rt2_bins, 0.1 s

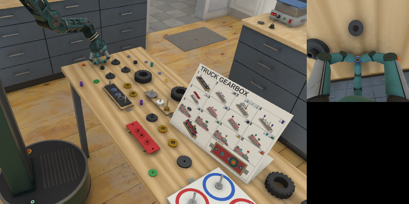R 449 226 2, 0 0 -100, -84 54 0, 16, tips 0 -17 136, 14 8 136, -14 8 136. Base. Camera 144 -1164 836, 34 70 -63, 91 -40 5

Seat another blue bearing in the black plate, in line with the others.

0 128 128 130 128 128 128 253 128 128 128 127 128 128 129 128 128 128 128 128
